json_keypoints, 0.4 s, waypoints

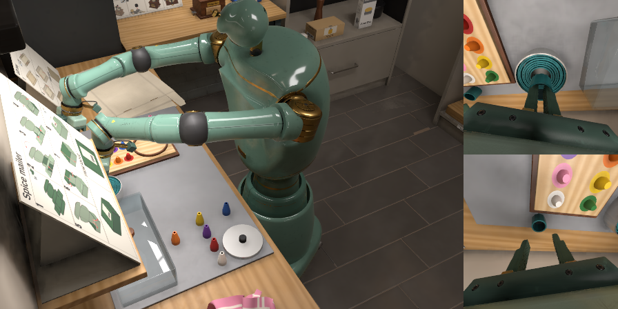R 704 -232 88, 32 11 -94, -34 94 0, 46. L 649 -12 85, 19 -7 -98, 35 94 0, 11. Base. Camera 729 1056 1084, -33 -66 -67, -89 45 0
{"right": {"points": [665.9, -245.3, 200.6, 715.1, -263.1, 87.7, 692.7, -201.2, 87.4]}, "left": {"points": [626.2, -3.5, 202.6, 654.7, 2.5, 85.1, 643.8, -26.7, 85.1]}, "base": [0.0, 0.0, 0.000]}

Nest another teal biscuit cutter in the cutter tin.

{"right": {"points": [665.8, -245.3, 200.6, 715.0, -263.1, 87.7, 692.6, -201.2, 87.4]}, "left": {"points": [626.5, -3.4, 203.5, 655.2, 3.8, 86.0, 643.8, -27.2, 86.0]}, "base": [0.0, -0.1, 0.000]}
